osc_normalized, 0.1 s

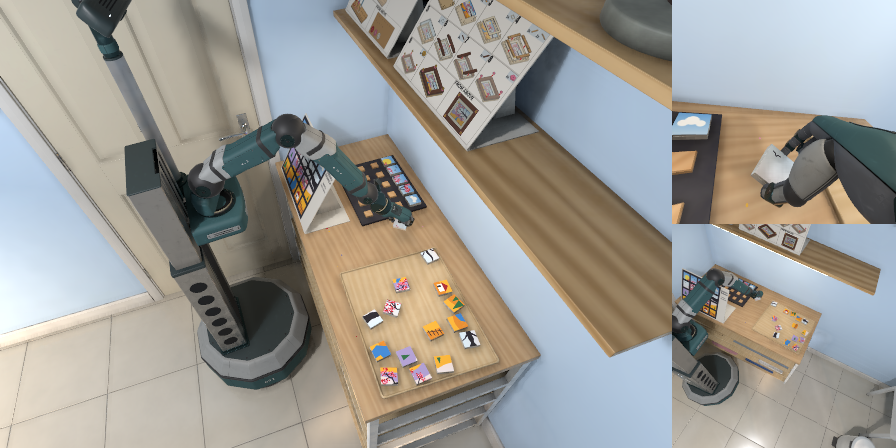R 686 -196 64, 19 23 -95, 74 -67 -1, 30, tips 15 15 125, 16 76 125, 6 44 67. Base. Camera 162 -1058 1227, 19 62 -76, 93 -36 -6

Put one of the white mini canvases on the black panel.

[0.026, 0.180, -0.003, -0.008, 0.012, 0.084, 0.70, 0.000, 0.000, 0.000, 0.000, 0.000, 0.000, 0.000, 0.000, 0.000, 0.000, 0.000, 0.000]
